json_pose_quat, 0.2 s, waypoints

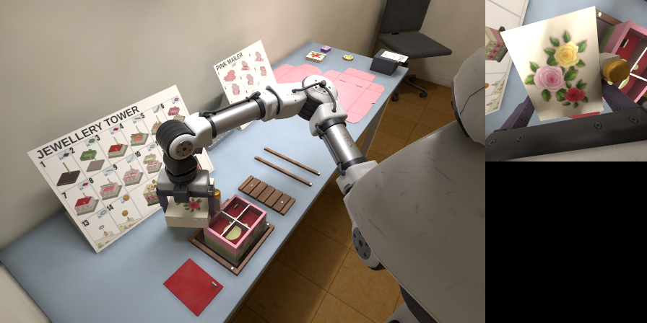R 576 283 913, -2 0 -100, -55 -83 1, 104. Base. Camera 111 413 1525, 62 -38 -69, -51 -86 1
{"arm": {"position": [0.576, 0.283, 0.913], "rotation": [0.001, 0.958, -0.287, -0.007], "gripper": 0.104}, "base": [0.000, 0.000, 0.000]}

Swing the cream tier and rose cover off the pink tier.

{"arm": {"position": [0.584, 0.282, 0.914], "rotation": [0.001, 0.938, -0.345, -0.008], "gripper": 0.098}}
